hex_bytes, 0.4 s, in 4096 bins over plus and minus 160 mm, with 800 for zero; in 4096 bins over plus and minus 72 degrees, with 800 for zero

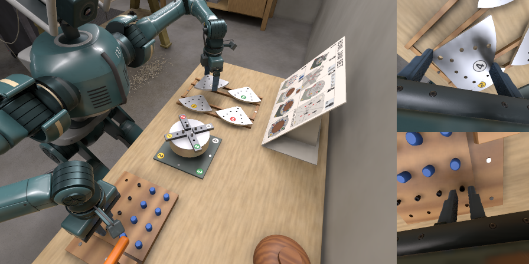R -199 561 188, -1 100 0, -41 -1 -91, 19. L 77 535 767, 1 100 1, 26 1 -97, 98. Base. Camera 617, 4 75 67, 100 -5 0

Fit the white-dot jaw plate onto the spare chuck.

800800800800800800D3465CBEA6A88027FD567320800800800
